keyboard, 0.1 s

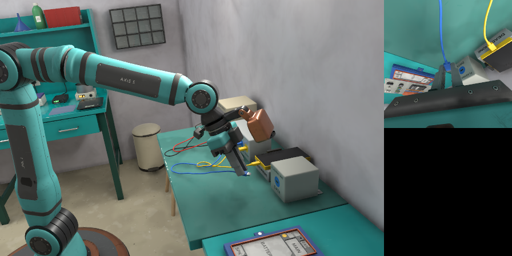R 89 438 736, 38 90 -20, 46 0 89, 15. Camera 529, -4 38 92, 99 10 0

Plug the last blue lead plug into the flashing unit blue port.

> d7 s3 q6 x15
